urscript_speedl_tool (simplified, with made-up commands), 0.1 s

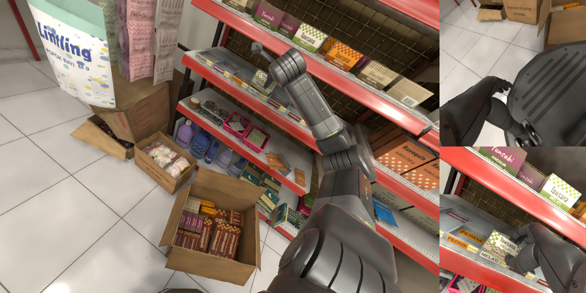R 281 211 606, 13 86 50, 47 -50 73, 23, tips 16 30 124, 24 68 125, 6 68 125, -10 43 56, -22 42 51. L -62 747 -223, 34 93 -16, 44 -31 -85, 96, tips 15 12 123, 21 -106 124, 4 -106 125, -13 -107 122, -28 -104 102. Base. Head -48 29. Camera 1051, 25 70 67, 94 -34 0

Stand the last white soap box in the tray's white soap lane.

right: speedl(in_tool([-0.008, 0.062, 0.040, 0.00, 0.00, 0.00]), a=5)
right: rq_move(232)
right: set_thumb([0.000, 0.000, 0.000])
right: set_index([0.000, 0.000, 0.000])
right: set_middle([0.000, 0.000, 0.000])
right: set_ring([0.000, 0.000, 0.000])
right: set_little([0.000, 0.000, 0.000])
left: speedl(in_tool([0.000, 0.000, 0.000, 0.00, 0.00, 0.00]), a=5)
left: rq_move(0)
left: set_thumb([0.000, 0.000, 0.000])
left: set_index([0.000, 0.000, 0.000])
left: set_middle([0.000, 0.000, 0.000])
left: set_ring([0.000, 0.000, 0.000])
left: set_little([0.000, 0.000, 0.000])
set_base([0.000, 0.000, 0.00])
set_head([0.00, 0.00])
